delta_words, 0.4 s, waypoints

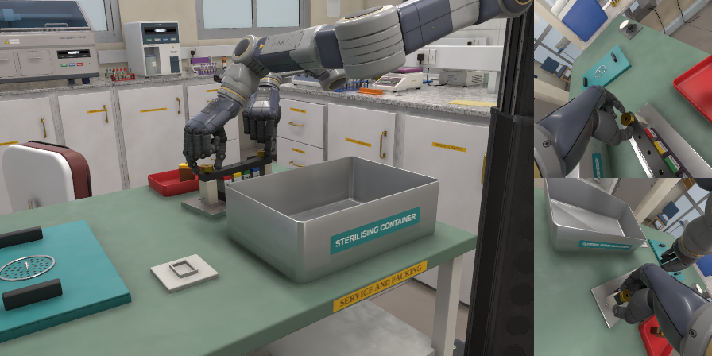R 0 248 1022, 0 100 0, -20 0 -98, 19, tips 15 23 124, 16 70 126, 7 44 74, -10 40 66, -21 39 59. L -130 250 899, 1 100 0, 84 0 54, 18, tips 15 -24 124, 15 -70 125, 7 -43 74, -10 -40 66, -21 -39 59. Base. Camera 347, -1 30 95, 100 3 0

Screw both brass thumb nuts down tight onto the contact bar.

R left 16 down 2 near 10 tipaway 0 close 1t500500500i499500500m500500500r500500500l500501499 L away 1 open 1t500501500i501501500m500500499r500500500l500500500 B500500500
